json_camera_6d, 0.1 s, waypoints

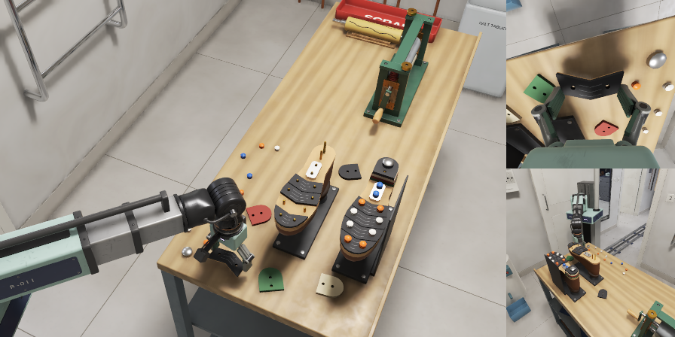R -54 215 1365, 2 66 75, -80 -44 40, 87. Base. Camera 1210, -1 -66 -75
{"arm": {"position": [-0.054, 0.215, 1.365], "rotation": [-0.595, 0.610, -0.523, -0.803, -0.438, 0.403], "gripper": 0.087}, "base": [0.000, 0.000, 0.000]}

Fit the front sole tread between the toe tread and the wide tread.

{"arm": {"position": [-0.035, 0.151, 1.313], "rotation": [-0.965, 0.205, -0.162, -0.261, -0.720, 0.642], "gripper": 0.078}, "base": [0.000, 0.000, 0.000]}
